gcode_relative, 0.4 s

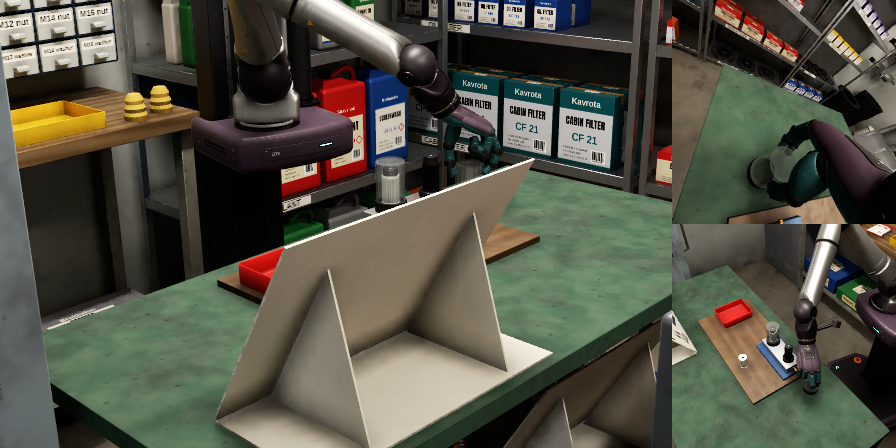R 505 195 78, 0 0 -100, 28 96 0, 47, tips 16 14 124, 24 76 125, 6 75 125, -10 42 56, -22 41 51. Base. Camera 1926 -962 629, -81 49 -34, 53 85 -3

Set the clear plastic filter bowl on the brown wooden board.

G91 G1 X-0.7 Y-0.2 Z21.7 A0.0 B0.1 C-24.0 S58.3
M100 (thumb) 0.1 -3.4 0.1
M100 (index) 0.1 5.8 0.1
M100 (middle) 0.0 6.7 0.2
M100 (ring) 0.3 -1.7 6.3
M100 (little) 0.2 -1.4 4.3
